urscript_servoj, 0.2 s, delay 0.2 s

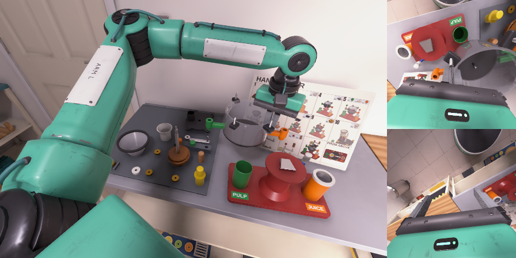R joints 7 117 24 121 -50 100 -141, 361 -389 380, 0 0 -100, 0 100 0, 110. L joints 114 30 -104 98 110 -85 64, 577 105 230, 0 0 -100, 1 100 0, 4. Torso joints 544. Base. Head 36 40. Camera 123 49 565, 62 45 -64, 59 -81 0
servoj([0.1256, 2.0399, 0.4162, 2.1118, -0.8795, 1.7446, -2.4669]) # right
rq_move(0) # right
servoj([1.9869, 0.5194, -1.8236, 1.7088, 1.9231, -1.4868, 1.1176]) # left
rq_move(246) # left
set_torso([0.544])
set_base([0.000, 0.000, 0.0000])
set_head([0.6303, 0.6978])

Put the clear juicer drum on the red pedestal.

servoj([0.1268, 2.0382, 0.4154, 2.1134, -0.8800, 1.7442, -2.4659]) # right
servoj([1.9977, 0.2788, -1.7788, 1.5862, 1.9806, -1.4880, 1.2545]) # left
rq_move(255) # left
set_base([0.000, 0.000, -0.0001])
set_head([0.6287, 0.6985])
